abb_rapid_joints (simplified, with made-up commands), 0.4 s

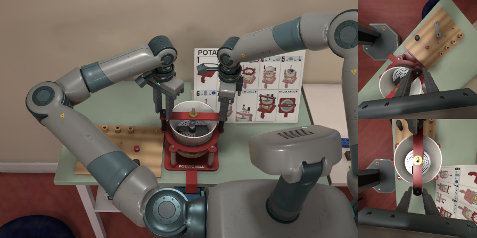R joints 140 -8 -135 97 -29 52 157, 518 79 212, 0 0 -100, 99 -11 0, 35. L joints 103 54 -87 118 103 -98 -151, 513 278 211, 0 0 -100, 60 80 0, 35. Torso joints 614. Base. Camera -299 214 1131, 65 1 -76, 3 -100 1
T_ROB_R: MoveAbsJ [140.1,-7.7,-134.8,97.3,-29.5,51.9,156.5], v10, fine, tool0;
T_ROB_R: g_MoveTo 34.5;
T_ROB_L: MoveAbsJ [103.3,53.6,-86.9,117.9,103.4,-98.4,-151.1], v10, fine, tool0;
T_ROB_L: g_MoveTo 34.5;
Set_torso [614.1];
Set_base [0.0,0.0,0.0];

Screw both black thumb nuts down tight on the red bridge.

T_ROB_R: MoveAbsJ [131.8,-1.0,-123.2,97.4,-45.9,60.1,111.7], v150, fine, tool0;
T_ROB_L: MoveAbsJ [106.7,53.9,-91.4,118.1,104.1,-95.8,-94.2], v50, fine, tool0;
Set_base [0.2,0.0,0.0];
